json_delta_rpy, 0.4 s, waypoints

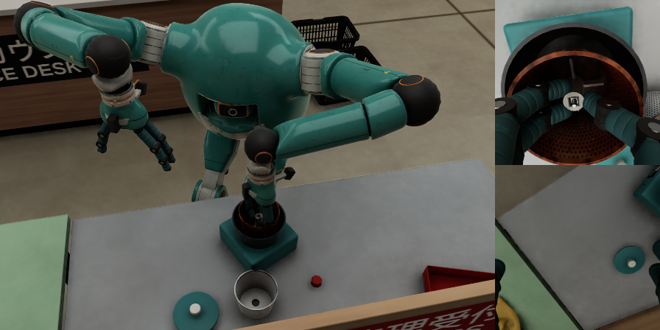R 493 -92 1030, 0 0 -100, 0 100 0, 126, tips 0 -75 146, 12 74 147, -12 74 147. L 442 162 836, 1 0 -100, 76 65 0, 8, tips 0 12 145, 12 -13 146, -12 -12 146. Base. Camera 1041 297 1696, -65 -18 -74, -26 96 0

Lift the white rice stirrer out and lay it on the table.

{"right": {"position": {"x": 0.0, "y": 0.0, "z": 0.1}}, "left": {"position": {"x": -0.9, "y": 3.8, "z": 65.1}, "rotation": {"roll": -0.1, "pitch": -0.1, "yaw": 0.0}, "grip": 0.00, "thumb": {"thumb_x": 0.0, "thumb_y": -11.9, "thumb_z": -5.3}, "index": {"index_x": 0.0, "index_y": 9.7, "index_z": -3.8}, "middle": {"middle_x": 0.0, "middle_y": 7.6, "middle_z": -2.7}}, "base": {"forward": 0.1, "left": -0.2, "turn_left": 0.0}}
